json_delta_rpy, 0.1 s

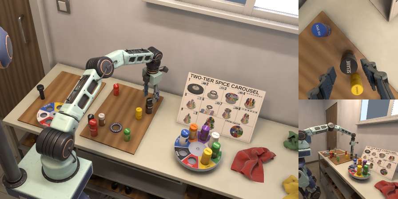R 674 -170 136, -1 0 -100, -49 -87 0, 60. Base. Camera -556 -506 1302, 70 19 -68, 32 -94 6

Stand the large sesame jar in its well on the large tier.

{"arm": {"position": {"x": -0.1, "y": 0.3, "z": -8.3}}}
